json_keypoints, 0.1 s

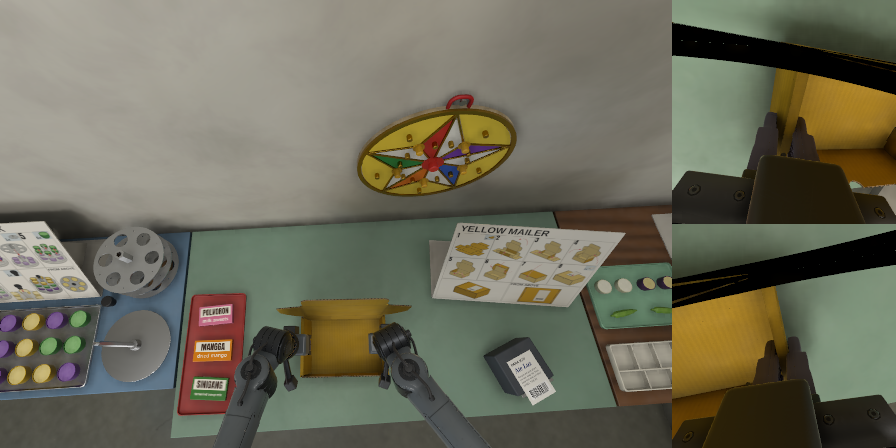R 234 -137 60, 1 -7 -100, 2 -100 7, 11. L 229 92 59, 1 -23 -97, 2 -97 23, 17. Base. Head 0 69. Camera 216 0 1032, 36 0 -93, 0 -100 0
{"right": {"points": [233.2, -129.0, 180.1, 233.6, -122.1, 59.4, 234.2, -152.8, 61.5]}, "left": {"points": [228.2, 120.3, 176.1, 229.1, 74.7, 63.6, 228.5, 110.3, 55.1]}, "base": [0.0, 0.0, 0.000], "head": [0.001, 1.199]}

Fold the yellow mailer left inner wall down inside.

{"right": {"points": [232.3, -129.4, 177.0, 232.6, -125.0, 56.4, 233.2, -151.2, 58.3]}, "left": {"points": [226.2, 113.1, 177.0, 227.2, 70.4, 62.4, 226.3, 116.9, 54.7]}, "base": [-0.2, 0.0, 0.000], "head": [0.004, 1.198]}
